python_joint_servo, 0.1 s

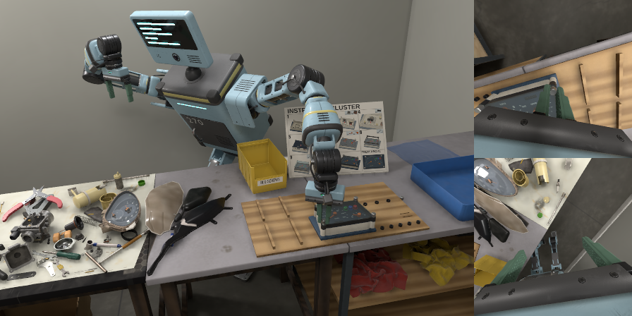R joints 149 40 -71 108 -57 115 -100, 393 -179 376, 0 0 -100, 0 -100 0, 110. L joints 9 124 -31 76 -34 55 -21, 369 706 86, -2 -1 -100, 26 -97 0, 13. Torso joints 327. Base. Camera 1243 1065 792, -70 -55 -46, -59 81 -7
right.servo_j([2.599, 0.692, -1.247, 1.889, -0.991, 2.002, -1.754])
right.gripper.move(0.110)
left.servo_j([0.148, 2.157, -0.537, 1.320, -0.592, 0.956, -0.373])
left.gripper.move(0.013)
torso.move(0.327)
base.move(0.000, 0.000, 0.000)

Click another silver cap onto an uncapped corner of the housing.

left.servo_j([0.143, 2.153, -0.534, 1.321, -0.595, 0.949, -0.371])
left.gripper.move(0.000)
